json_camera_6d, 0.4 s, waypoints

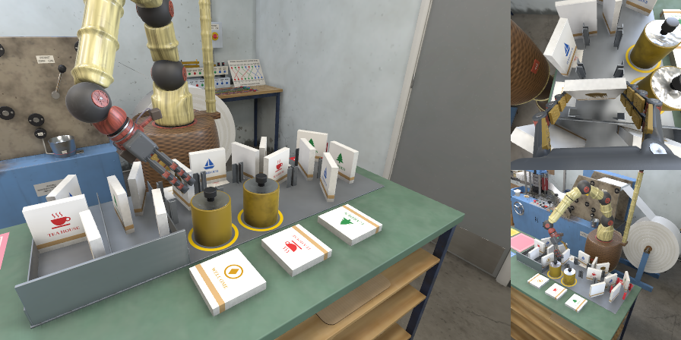R -212 18 771, 47 56 68, 62 34 -71, 103. Base. Camera 456, 1 -90 -43
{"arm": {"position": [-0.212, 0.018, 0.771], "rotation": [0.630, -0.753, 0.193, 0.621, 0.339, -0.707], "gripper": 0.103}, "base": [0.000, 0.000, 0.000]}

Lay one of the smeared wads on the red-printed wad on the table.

{"arm": {"position": [-0.175, -0.077, 0.706], "rotation": [0.707, -0.645, 0.290, 0.614, 0.357, -0.704], "gripper": 0.094}, "base": [0.000, 0.000, 0.000]}
